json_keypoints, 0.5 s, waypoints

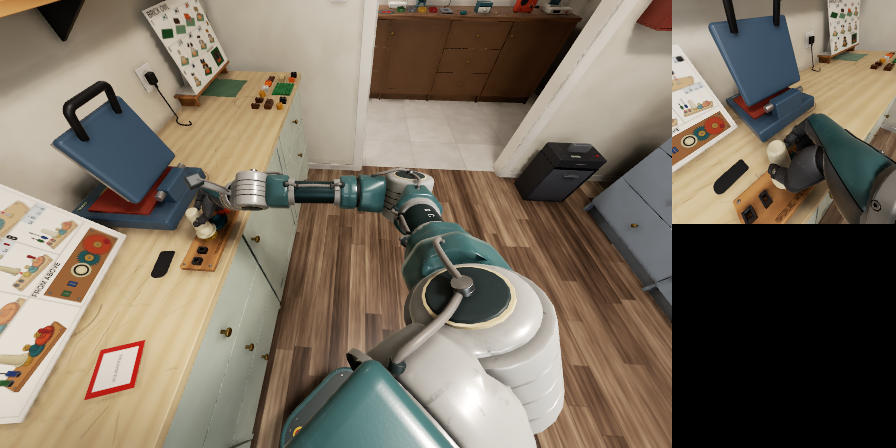R 626 -40 101, 21 67 -71, 97 -25 5, 14, tips 20 26 124, 15 66 125, 7 45 63, -10 43 56, -22 42 51. Base. Camera 104 -54 574, 45 -40 -80, -66 -75 0
{"arm": {"points": [601.0, -121.1, 185.7, 609.9, -35.9, 100.0, 642.7, -44.4, 101.7], "thumb": [20.2, 26.4, 123.9], "index": [15.5, 66.0, 125.1], "middle": [6.7, 44.6, 63.0], "ring": [-10.1, 43.2, 55.8], "little": [-21.9, 41.9, 51.1]}, "base": [0.0, 0.0, 0.000]}

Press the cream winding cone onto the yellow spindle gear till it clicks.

{"arm": {"points": [599.6, -118.6, 168.5, 613.8, -36.5, 81.5, 633.3, -41.7, 82.2], "thumb": [20.3, 63.4, 107.9], "index": [22.8, 29.2, 107.2], "ring": [-10.2, 43.5, 55.6], "little": [-21.2, 41.0, 51.9]}, "base": [-0.1, 0.0, 0.001]}
